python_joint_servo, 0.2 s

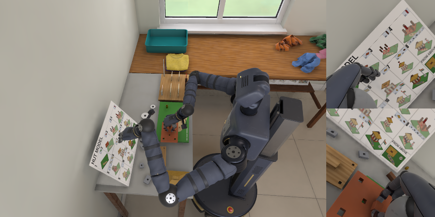R joints 76 22 -86 122 41 -90 81, 446 20 79, 0 0 -100, 97 26 0, 5, tips 15 33 124, 15 61 125, 6 45 63, -10 42 56, -22 42 51. L joints 75 48 -48 106 59 -97 44, 574 243 243, 0 0 -100, -100 0 0, 96, tips 15 12 123, 21 -106 124, 4 -106 125, -13 -107 122, -28 -104 102. Torso joints 581. Base. Camera 201 717 1187, 24 -59 -77, -94 -33 -4
right.servo_j([1.328, 0.387, -1.500, 2.123, 0.722, -1.575, 1.420])
right.gripper.move(0.005)
right.move_thumb(0.015, 0.033, 0.124)
right.move_index(0.015, 0.061, 0.125)
right.move_middle(0.006, 0.045, 0.063)
right.move_ring(-0.010, 0.042, 0.056)
right.move_little(-0.022, 0.042, 0.051)
left.servo_j([1.308, 0.830, -0.837, 1.849, 1.023, -1.698, 0.763])
left.gripper.move(0.096)
left.move_thumb(0.015, 0.012, 0.123)
left.move_index(0.021, -0.106, 0.124)
left.move_middle(0.004, -0.106, 0.125)
left.move_ring(-0.013, -0.107, 0.122)
left.move_little(-0.028, -0.104, 0.102)
torso.move(0.581)
base.move(0.000, 0.000, 0.000)

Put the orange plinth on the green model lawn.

right.servo_j([1.318, 0.499, -1.480, 2.106, 0.734, -1.492, 1.327])
right.gripper.move(0.000)
right.move_thumb(0.016, 0.047, 0.120)
right.move_index(0.017, 0.047, 0.121)
right.move_ring(-0.011, 0.043, 0.056)
left.servo_j([1.310, 0.830, -0.837, 1.849, 1.024, -1.699, 0.762])
